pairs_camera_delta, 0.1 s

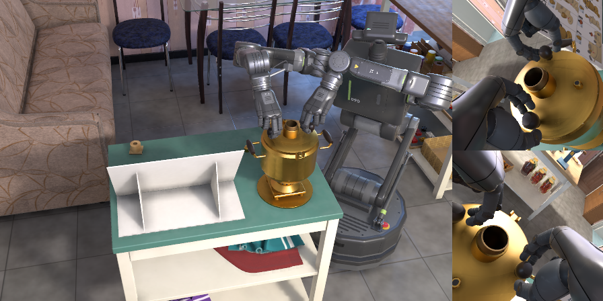R 144 -66 1634, -1 77 64, 34 61 -72, 29, tips 15 25 124, 24 69 125, 7 69 125, -9 39 61, -22 39 55. L 277 -82 1657, 0 77 64, 64 -49 59, 30, tips 16 -25 124, 24 -70 125, 7 -70 125, -10 -39 61, -22 -40 55. Base. Camera 1975, 0 -77 -63

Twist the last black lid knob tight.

R: position x=+0 y=+1 z=+0 rotation rx=+0.1 ry=-21.7 rz=-18.1 grip=-3 thumb thumb_x=+0 thumb_y=+2 thumb_z=+1 index index_x=+0 index_y=-3 index_z=+0 middle middle_x=+0 middle_y=-3 middle_z=+0 ring ring_x=-1 ring_y=+1 ring_z=+5 little little_x=+1 little_y=+0 little_z=+4 | L: position x=+0 y=-1 z=+0 rotation rx=-0.3 ry=-21.6 rz=-18.3 grip=-3 thumb thumb_x=-1 thumb_y=-3 thumb_z=+0 index index_x=+0 index_y=+2 index_z=+0 middle middle_x=+0 middle_y=+3 middle_z=+0 ring ring_x=+0 ring_y=-1 ring_z=+5 little little_x=+1 little_y=+1 little_z=+4 | base forward=+0 left=+0 turn_left=+0.0
